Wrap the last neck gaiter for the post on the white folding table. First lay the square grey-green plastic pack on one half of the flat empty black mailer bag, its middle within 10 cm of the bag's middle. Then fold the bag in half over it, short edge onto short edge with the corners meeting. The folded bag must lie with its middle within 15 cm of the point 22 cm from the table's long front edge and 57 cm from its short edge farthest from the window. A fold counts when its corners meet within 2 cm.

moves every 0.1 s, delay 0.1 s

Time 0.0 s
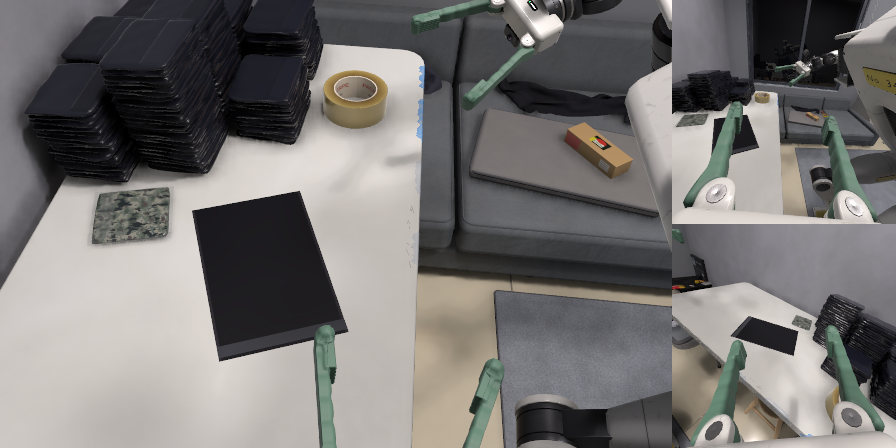C547 R537628447413529460451464579124e674573460 L517618325518507598598506481124e538659202

hold
R487504501500501499500
R466509504499502497500
R452513505499504494500
R449515504499505493500e453513544
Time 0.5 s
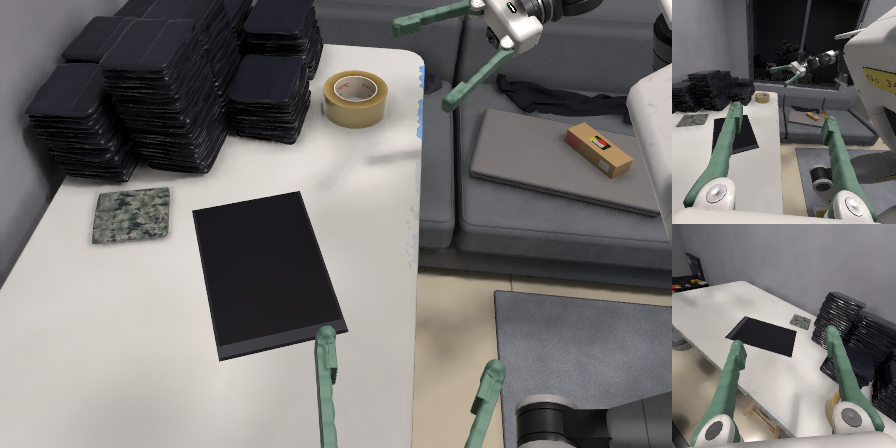C547 R527631448413531461452466581124e668575467 L517618325518507598598506481124e538659202

R451514500499506493500e451515539
R451515496499507491500e448514537
R453517491499509489500
R455518488498510488500
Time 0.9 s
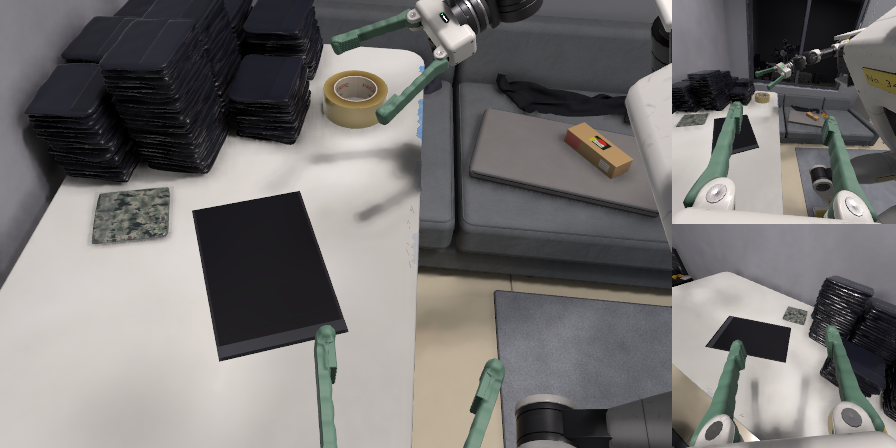C547 R506637448415541468455474585124e646581485 L517618325518507598598506481124e538659202

R459518485498510487500
R463516484499510487500
R466516484499509487500
R467515484498509488500
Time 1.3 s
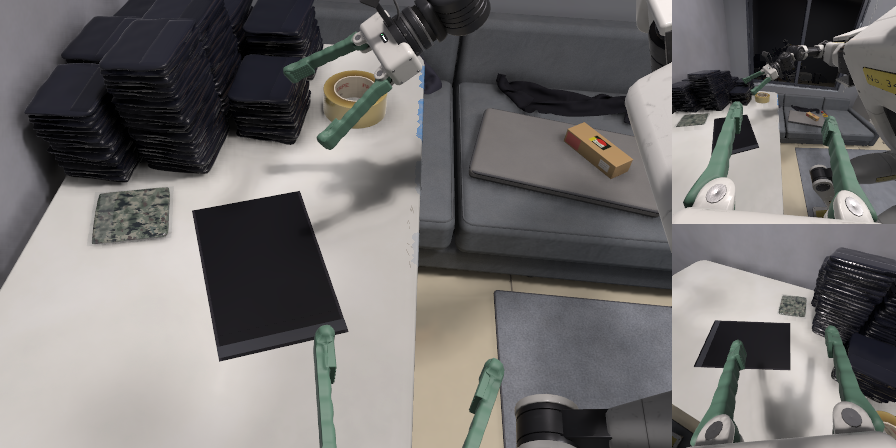C547 R487646440421558478464486592124e611591498 L517618325518507598598506481124e538659202

R467515483498510488500
R467515482499510487500e417518493
R466516482499510486500e418505487
R463516481499510486500e418496479
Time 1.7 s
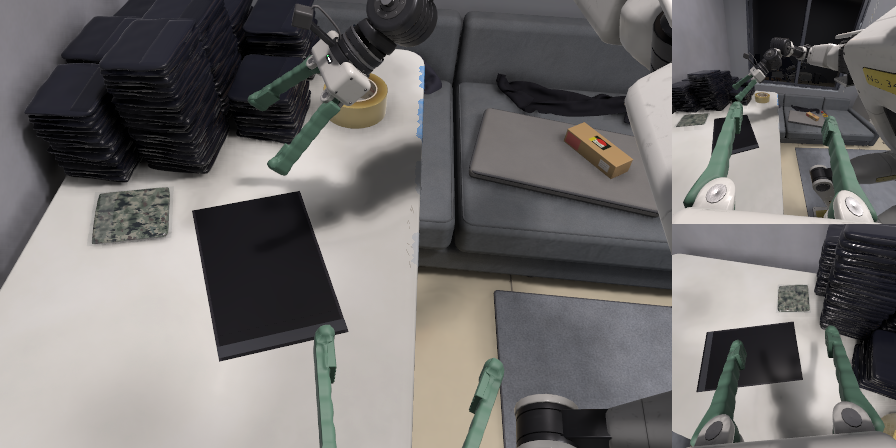C547 R474652434429569485474494596124e586599498 L517618325518507598598505481124e538659202

R462517480499510485500e421495472
R471514484499509488500
R487507492
hold
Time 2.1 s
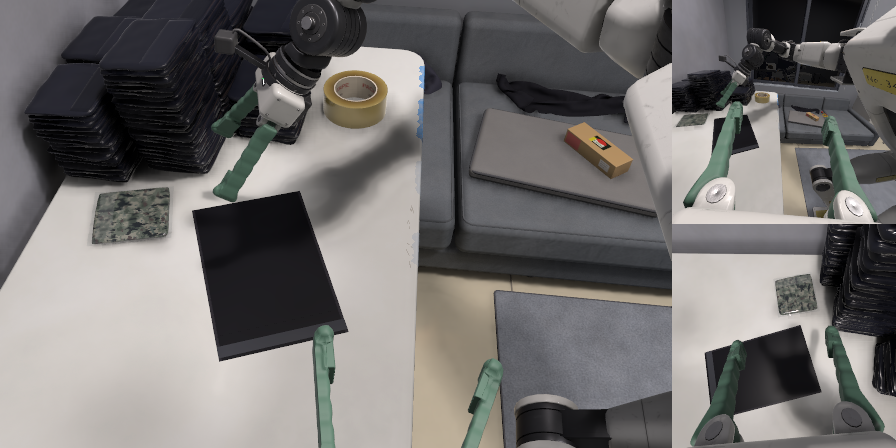C547 R460658427442581492486500599124e554598487 L517618325518507598598505481124e538659202

hold
hold
hold
hold
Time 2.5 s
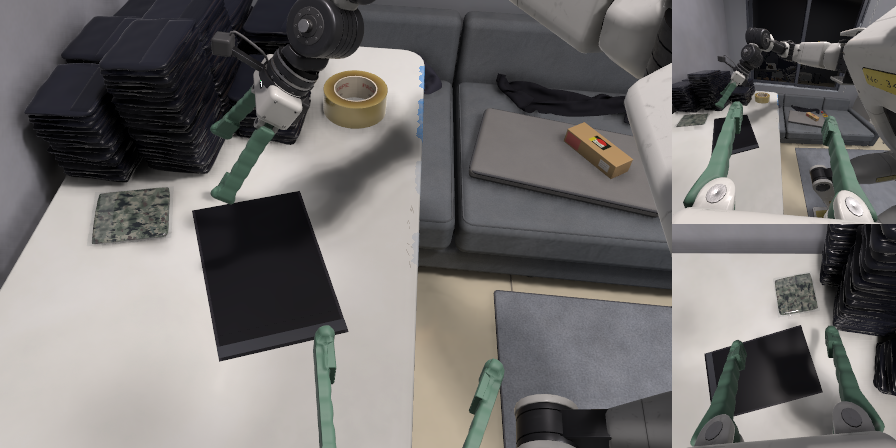C547 R460658427442581492486500599124e554598487 L517618325518507598598505481124e538659202

R500501501
hold
hold
hold
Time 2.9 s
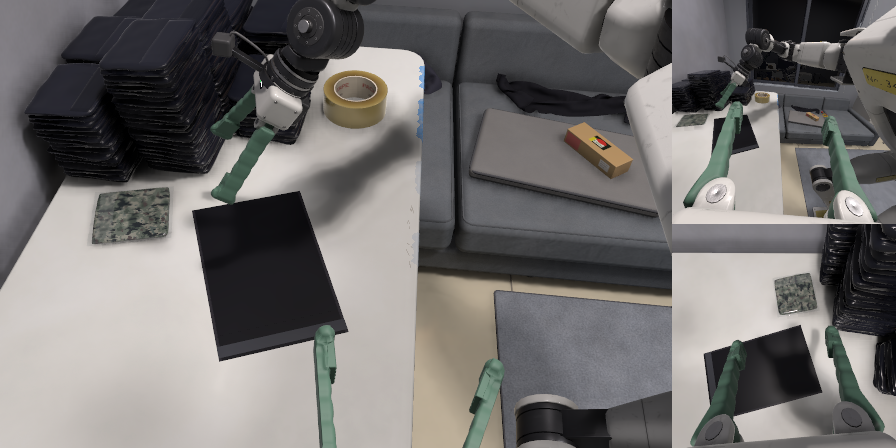C547 R460658427442581492486500599124e554598487 L517618325518507598598505481124e538659202

R480510500500500498496
R461521500500499497493
R453527500501499496500
R455525502501499498494
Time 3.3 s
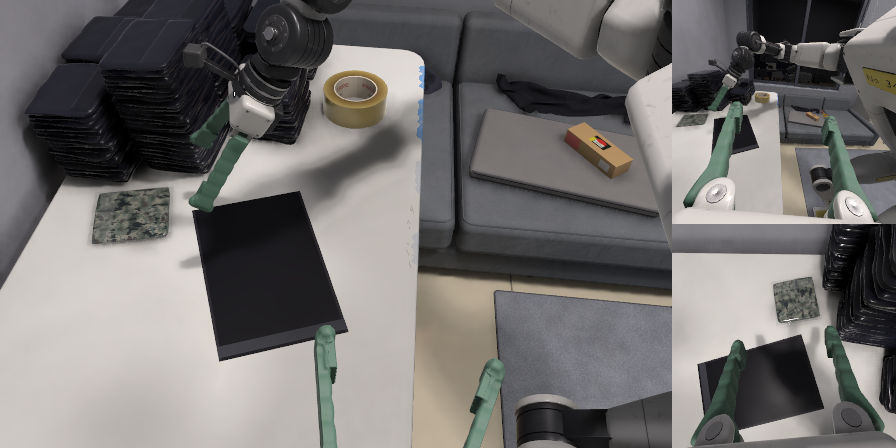C547 R449664427445583492486500599118e548600483 L517618325518507598598505481124e538659202

R457522503500500499500e476508480
R459521505e477505480
R460522506
R463521506501500501500
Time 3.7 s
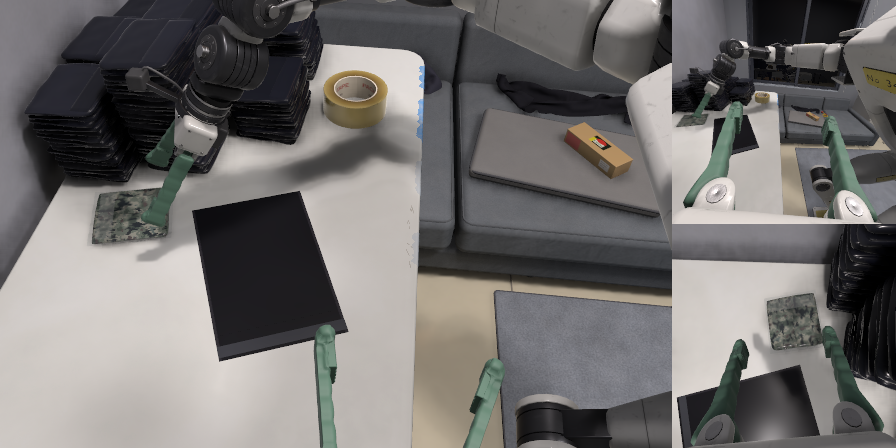C547 R431674429447584491485501599116e536603474 L517618325518507598598505481124e538659202

R477512504
R492503501
hold
hold
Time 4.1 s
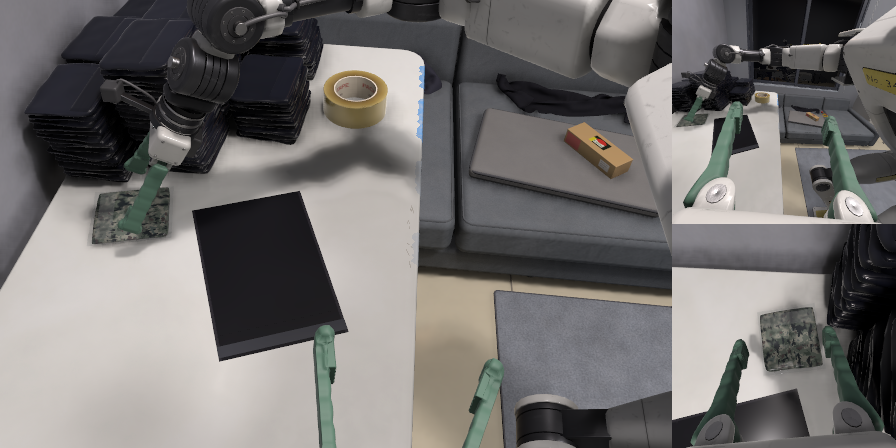C547 R423679430447584492485500599116e530606468 L517618325518507598598506481124e538659202

hold
hold
R500499499
R499499499
hold
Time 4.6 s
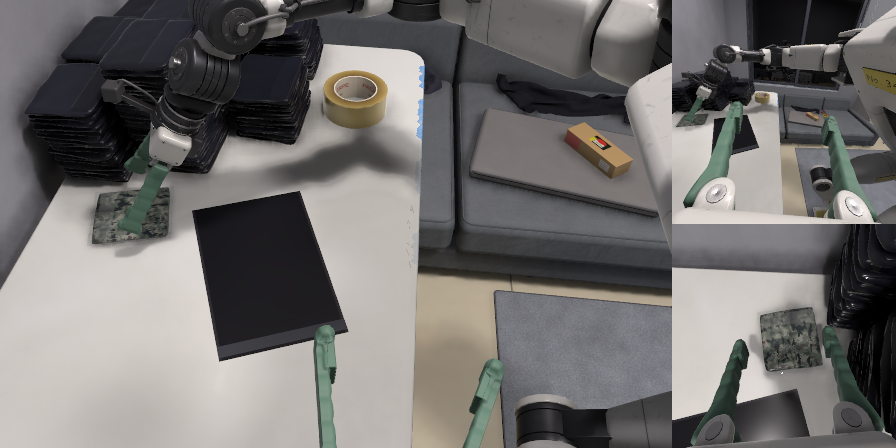C547 R423679430446584492485500599116e531606468 L517618325518507598598506481124e538659202

hold
hold
R495509501
R491517501
R491519500
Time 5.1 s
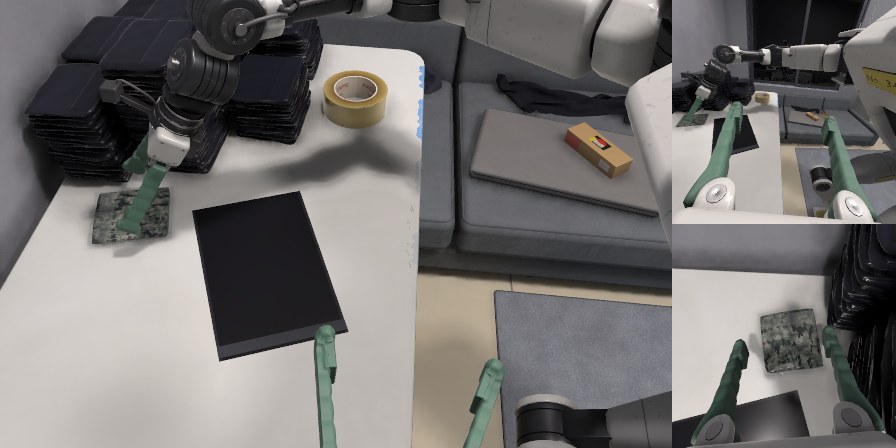C547 R422679430446584492485500599116e530606467 L517618325518507598598506481124e538659202

R494516501
R496514501
R496512500500501501483
R497507501
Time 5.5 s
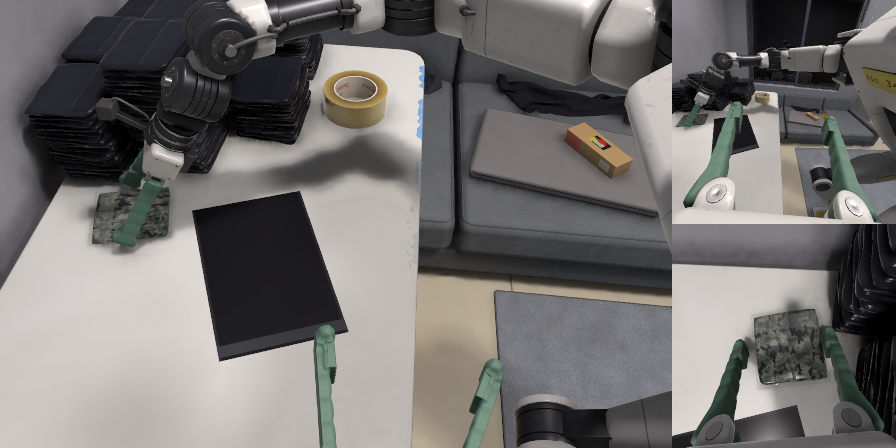C547 R419687430446584492485500599116e528610465 L517618325518507598598506481124e538659202

R499502502500500500466
R500501503
R499501502500500500490
R500501500500500500490
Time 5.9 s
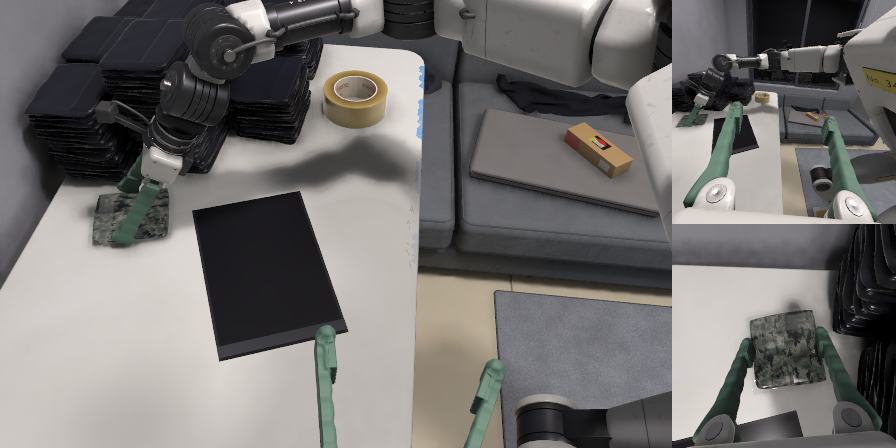C547 R418688431446584492486500599090e528610464 L517618325518507598598506481124e538659202

R500501500500500500490
R500501501500500500490
R499500501500500500490
R499501501500500500490
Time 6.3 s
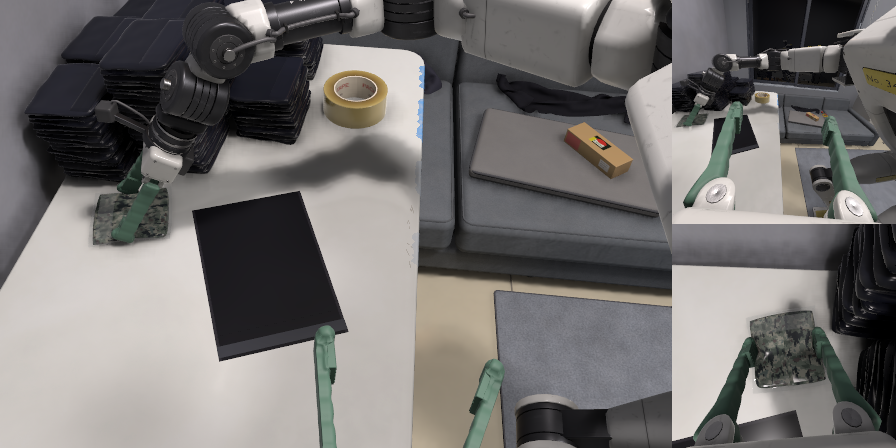C547 R418688431446584492486500599079e528610464 L517618325518507598598506481124e538659202

R500502500500500500490
R500501500
R500501500
R500501502500500500497
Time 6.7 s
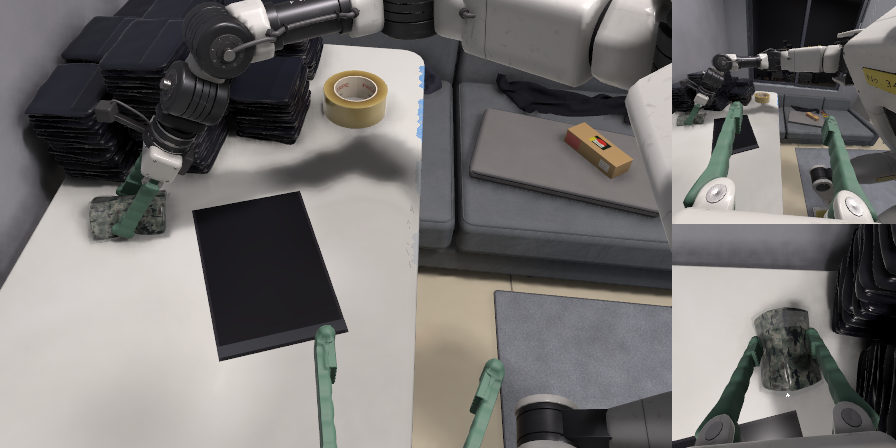C547 R418688431446584492486500599067e528610464 L517618325518507598598506481124e538659202

R500501501
hold
hold
R500486498
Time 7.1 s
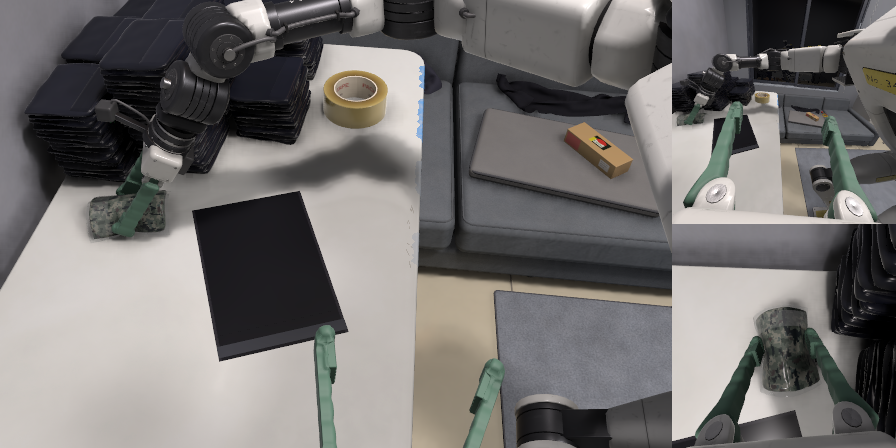C547 R418688431446584492486500599065e528610464 L517618325518507598598506481124e538659202

R502471496
R511464492500499500500
R524469489500498499500
R536478486500497499500
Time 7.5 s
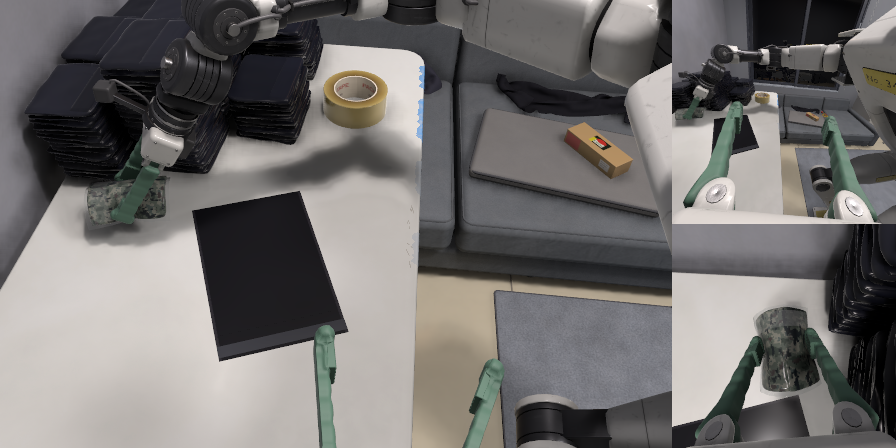C547 R422677429446584492485500599065e529606466 L517618325518507598598506481124e538659202

R545488485500496499500
R549496487500496498500
R549500492500496498500e524497521
R547506498500496498500e526497521
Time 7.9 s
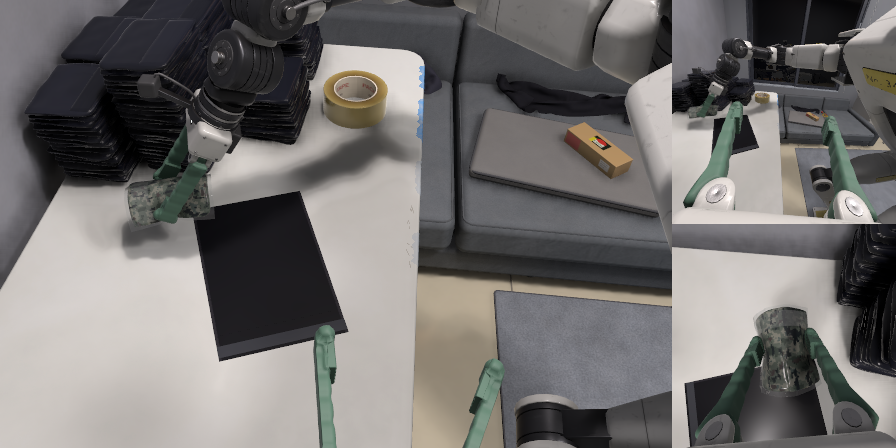C547 R441672423447584490480499598065e538604475 L517618325518507598598506481124e538659202

R545510503500495498500
R544512507499495498500
R540512508499496498500
R525508505
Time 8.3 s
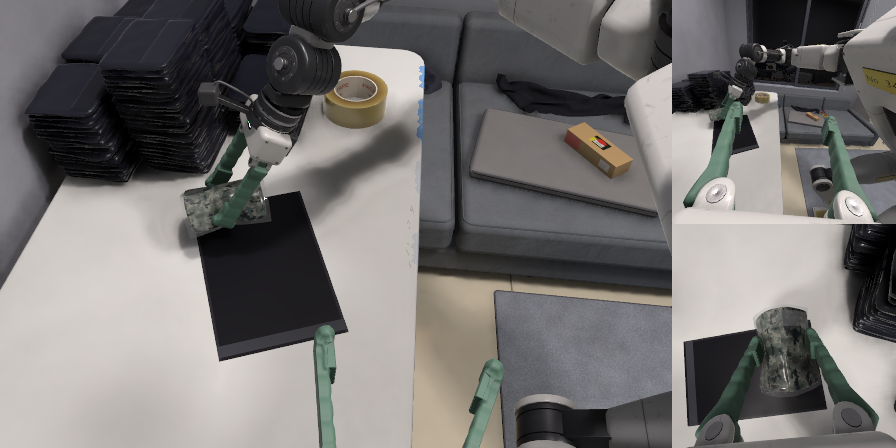C547 R460676425449585487474500596065e550604484 L517618325518507598598506481124e538659202

R508503501
hold
hold
R500511500
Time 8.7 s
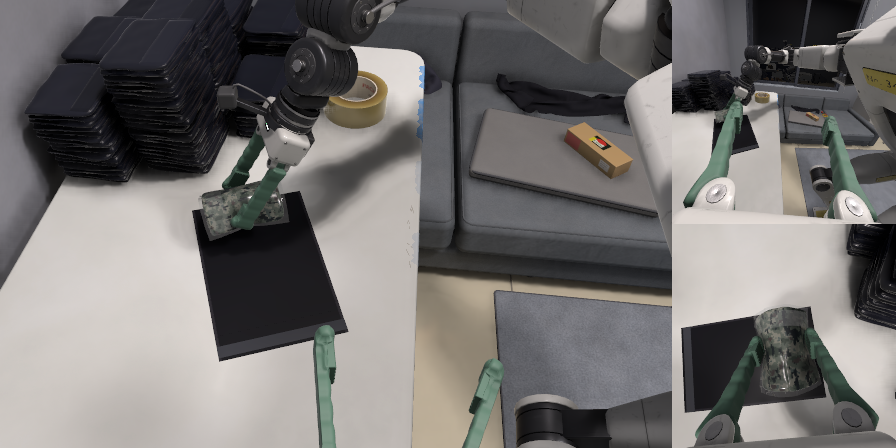C547 R464677425450586486473500596065e555605487 L517618325518507598598505481124e538659202

R500522500
R500525500
R500519500500500500540
R501510500500500500540
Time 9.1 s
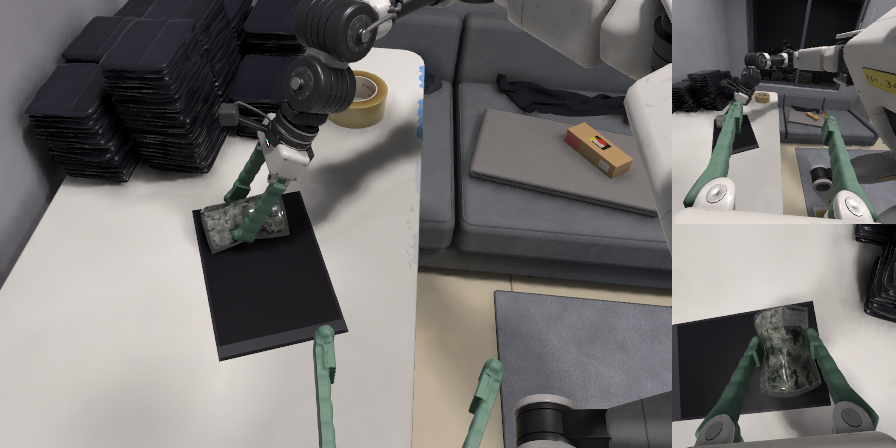C547 R464686425451586486473500596065e555608487 L517618325518507598598505481124e538659202

R500503500500500500540
R500501500500500500540
R500500500500500500535
hold
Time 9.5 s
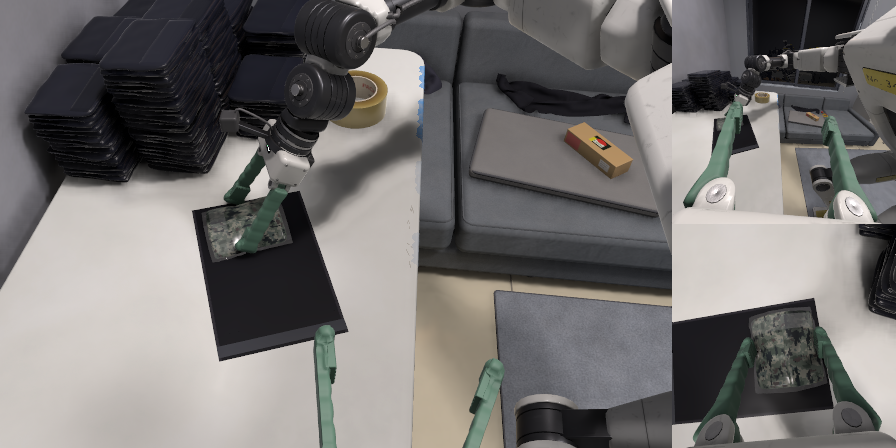C547 R464687425451586486473500596099e556610486 L517618325518507598598506481124e538659202

hold
hold
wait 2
R501483499
R504467495500498500484
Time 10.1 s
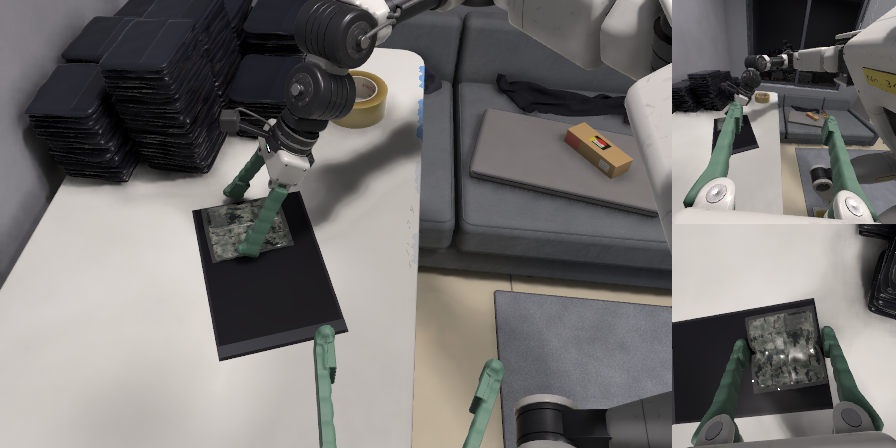C547 R464687425451586486473500596114e556610487 L517618325518507598598506481124e538659202

R514469482501493500500e498484501
R525483470501488499468e498489500
R531493463501486499500e497495499
R533497461501485499461
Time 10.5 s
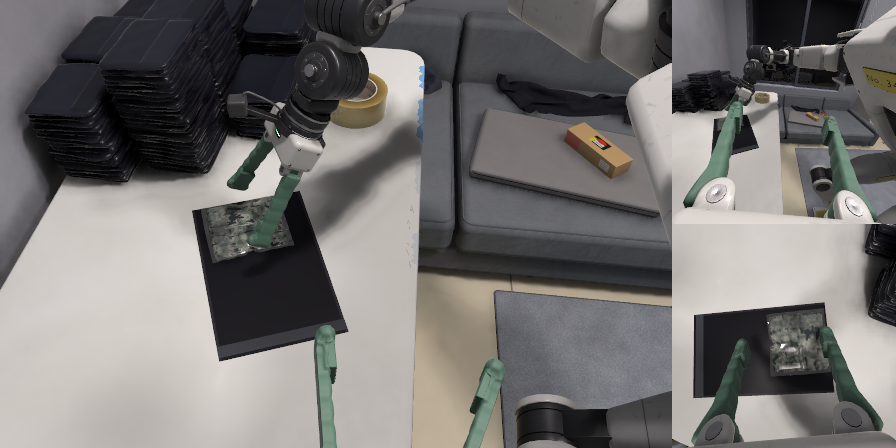C547 R470676418452586482463499593104e555604487 L517618325518507598598506481124e538659202

R533498461501484498500
R533498461500484498472
R533498460500484498500
R533499461501484498481
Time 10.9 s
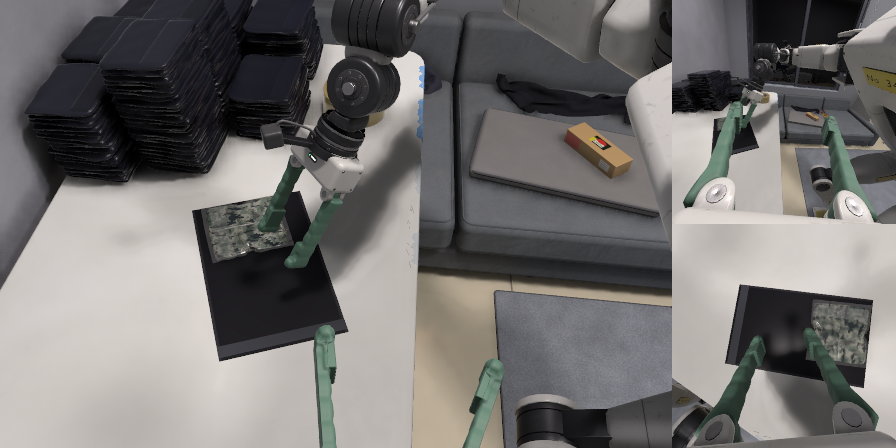C547 R485675401459587473443499582057e552604485 L517618325518507598598505481124e538659202

R531502463501486499500
R529507466500488499500e483502488
R526513470500490499500
R522516475500492499500
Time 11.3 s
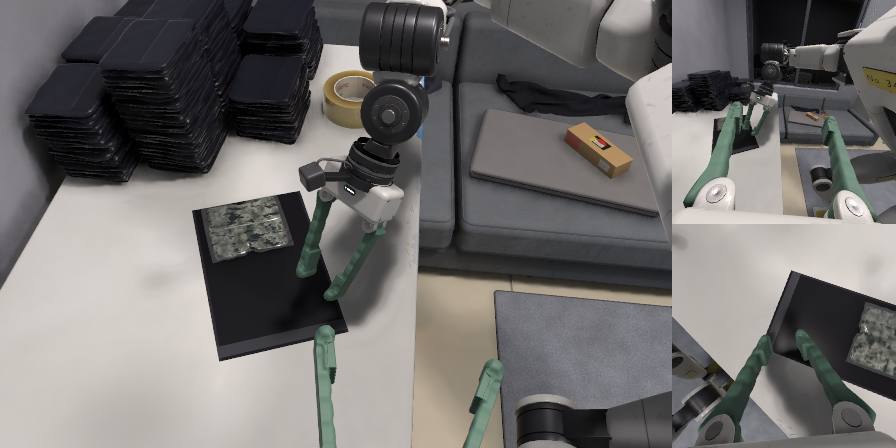C547 R498676385466588466427498569038e545605481 L517618325518507598598506481124e538659202

R513512485
hold
hold
hold
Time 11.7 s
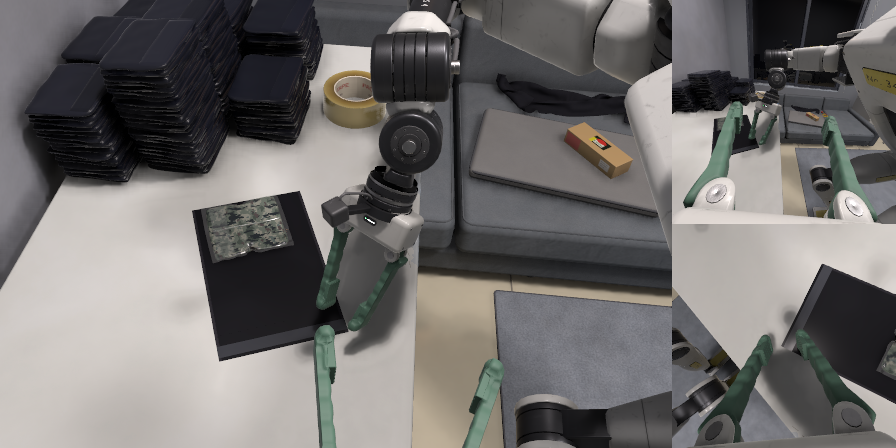C547 R504680378469588464423499563038e541609477 L517618325518507598598506481124e538659202

R501510500
R501520500
R501520500
R500514500500500500492
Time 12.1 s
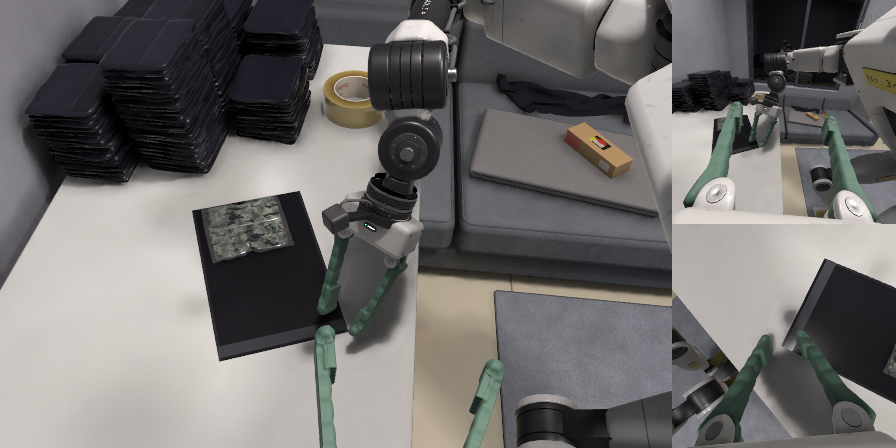C547 R504685378470588464423499563038e542612477 L517618325518507598598506481124e538659202

R499508501
R497503502500500500484
R497502503
R497502503500500500493
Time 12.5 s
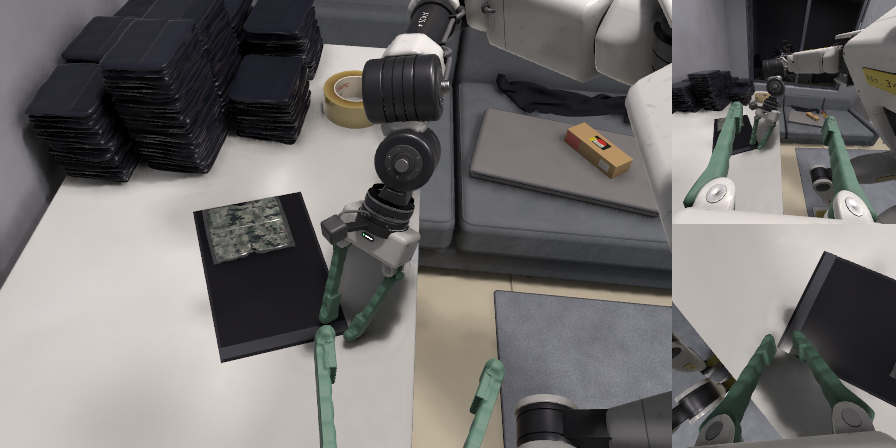C547 R504688378469588464423499563022e543614477 L517618325518507598598506481124e538659202

R497502503
R497502502500500499492
R497502503
R497502503
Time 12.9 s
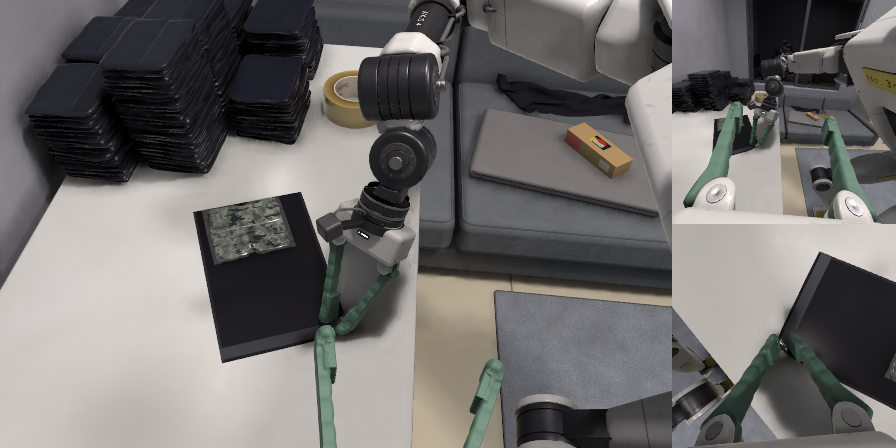C547 R502689380470588464423499563008e544614478 L517618325518507598598506481124e538659202

R497502503500500500495
R497502503
hold
R499502501
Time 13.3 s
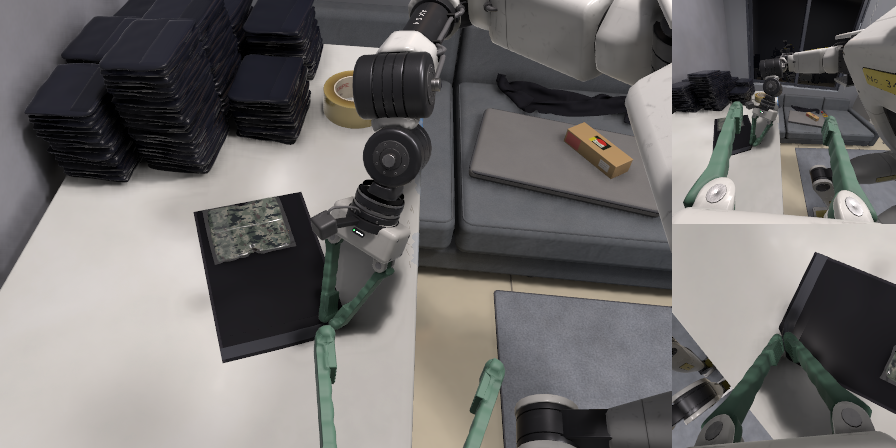C547 R501689381470588464423499563001e544614479 L517618325518507598598506481124e538659202

hold
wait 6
R497489503497503502500
R494476506495507503500
R493469511493510505500
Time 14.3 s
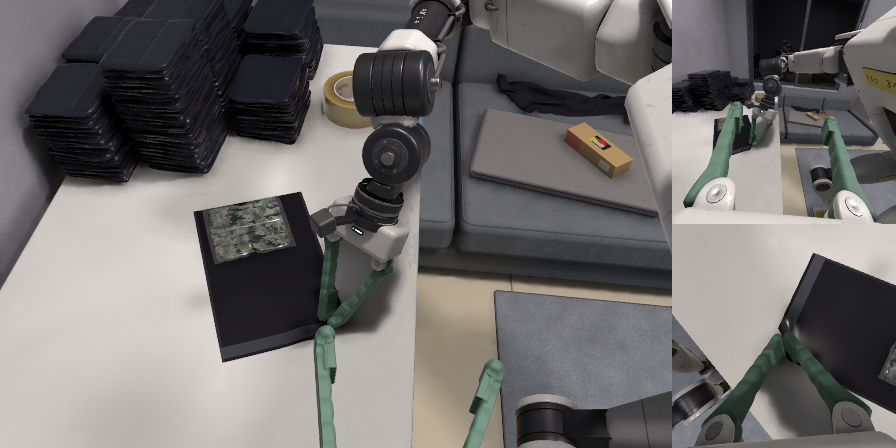C547 R500687382468587463424499565001e546614480 L517618325518507598598505481124e538659202

R492471515491513506500e531488521
R492475518490514506500
R492478520490515506500
R492481522490515506500
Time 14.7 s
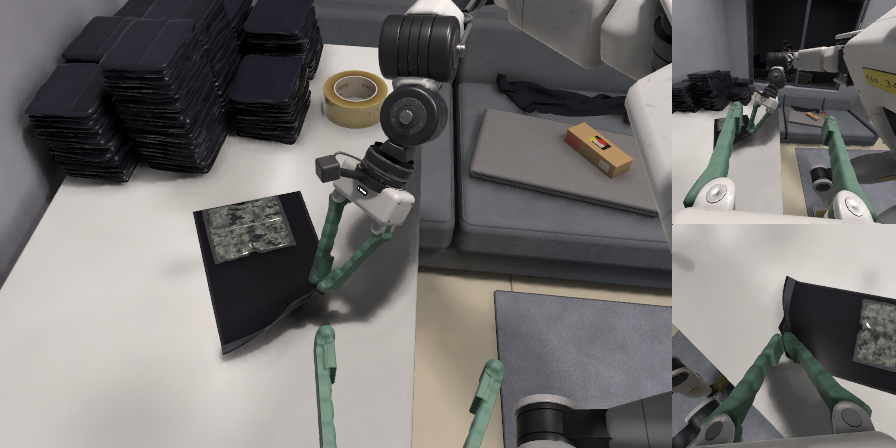C547 R497675388454580460437502577001e557609488 L517618325518507598598506481124e538659202

R491484523490515505500
R490486526491516504500
R490489528492516502500
R490494531492517500500
